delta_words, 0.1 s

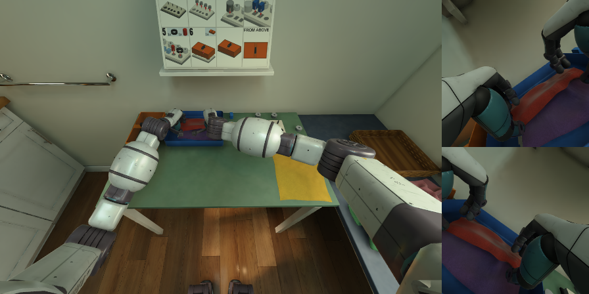R -64 633 651, -5 93 36, -13 -37 92, 36, tips 21 30 153, 29 86 155, 6 87 155. L -224 633 649, 5 93 37, -12 37 -92, 36, tips 21 -30 154, 30 -86 155, 6 -86 154. Base. Head 0 52. Camera 693, 0 79 61, 100 0 0

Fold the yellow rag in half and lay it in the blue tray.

R up 3 near 7 tipaway 0 open 1t500500500i500500500m500500500 L left 1 up 4 near 7 tipaway 0 close 1t500500500i500500500m500500500 B500500500
